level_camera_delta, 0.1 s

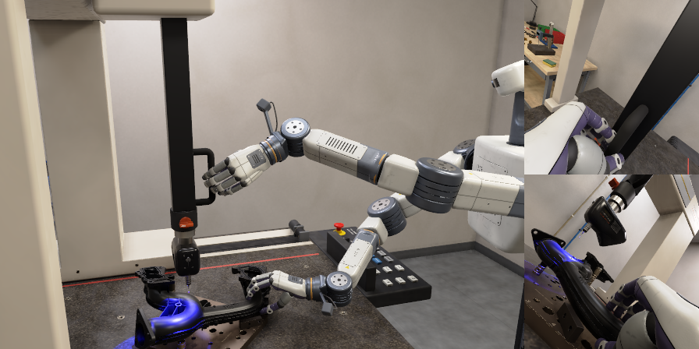R -18 661 1121, -76 64 8, -64 -77 7, 38, tips 15 20 124, 21 74 125, 4 72 125, -13 69 122, -27 70 109. L -123 286 1038, -81 50 30, 35 0 94, 6, tips 15 -34 124, 20 -53 125, 5 -58 125, -13 -55 122, -27 -53 109. Base. Camera 718, 0 26 97, 100 1 0

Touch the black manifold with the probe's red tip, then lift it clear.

R500500500500500499485t499524494i500485497m500495499r500498500l500500500 L501500499500500500494t502478491i500510496m500508497r501503499l499501500
